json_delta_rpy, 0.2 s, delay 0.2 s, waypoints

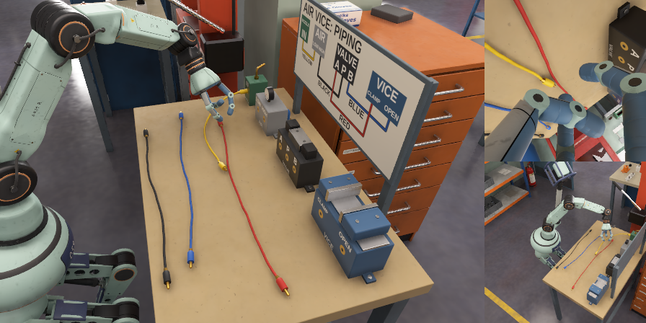R 545 146 106, 34 -50 -79, 45 -66 61, 36, tips 0 29 102, 22 12 146, -21 13 146. Base. Camera 342 -771 711, 22 73 -64, 96 -28 1

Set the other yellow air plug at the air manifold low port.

{"arm": {"position": {"x": -31.3, "y": -89.0, "z": -33.4}, "rotation": {"roll": -1.0, "pitch": -0.1, "yaw": -21.9}, "thumb": {"thumb_x": 0.0, "thumb_y": -0.1, "thumb_z": 0.1}, "index": {"index_x": -0.1, "index_y": 0.0, "index_z": 0.0}, "middle": {"middle_x": 0.1, "middle_y": -0.1, "middle_z": 0.3}}, "base": {"forward": -0.4, "left": -0.5, "turn_left": 0.0}}
